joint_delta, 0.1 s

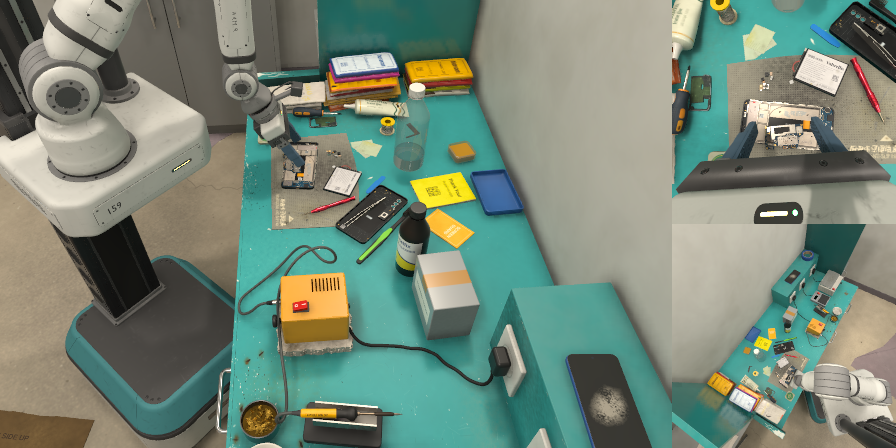R joints -71 42 141 19 -30 3, 232 375 52, 30 35 -89, 75 -66 0, 77. Torso joints 538. Camera 941 -297 869, -44 50 -74, 75 66 0

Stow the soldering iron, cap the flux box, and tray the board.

R489520503501468512503
